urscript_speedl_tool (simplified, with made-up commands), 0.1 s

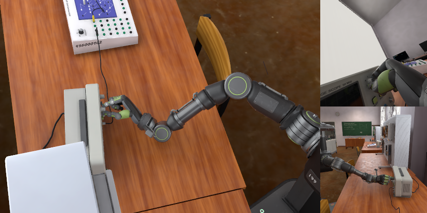R -130 1454 933, -99 12 -12, -17 -50 85, 3, tips 15 36 113, 20 60 112, 6 50 68, -12 47 62, -25 44 56. Camera 1575, 3 84 55, 100 -4 0

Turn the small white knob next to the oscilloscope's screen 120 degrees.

speedl(in_tool([-0.002, -0.005, 0.001, 0.00, 0.30, 0.56]), a=5)
rq_move(255)
set_thumb([0.005, 0.018, -0.013])
set_index([0.001, -0.011, -0.007])
set_middle([0.000, 0.000, 0.000])
set_ring([0.000, 0.000, 0.000])
set_little([0.000, 0.000, 0.000])
